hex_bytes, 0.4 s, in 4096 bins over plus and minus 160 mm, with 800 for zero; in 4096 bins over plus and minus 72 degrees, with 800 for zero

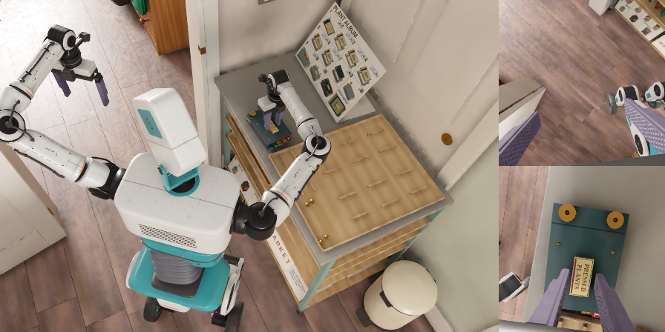R 153 1409 1061, 0 100 0, 87 0 50, 39. L -498 1163 969, 0 100 0, 97 0 -26, 128. Base. Camera 1476, 4 85 52, 100 -4 0

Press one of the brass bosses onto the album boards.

45F76374A80680C98AB1B800800800800800800000800800800
